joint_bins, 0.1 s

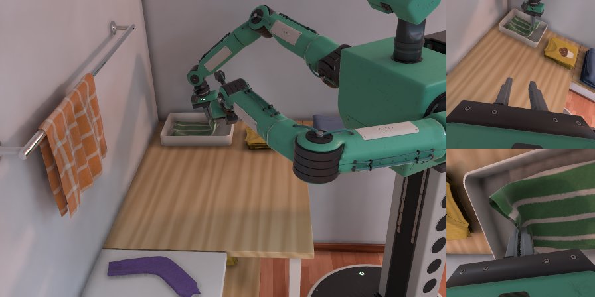R joints -21 102 -32 67 128 -62 -96, 292 -817 846, -18 12 -98, 82 -53 -22, 3. L joints 93 -7 -89 84 102 -48 -14, 447 -336 1103, -14 -68 -72, -98 21 0, 33. Torso joints 665. Base. Camera 1013 899 1807, -35 -78 -51, -90 44 -6

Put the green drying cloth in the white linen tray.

128 128 128 128 128 128 128 0 128 128 128 128 128 128 128 76 128 128 128 128
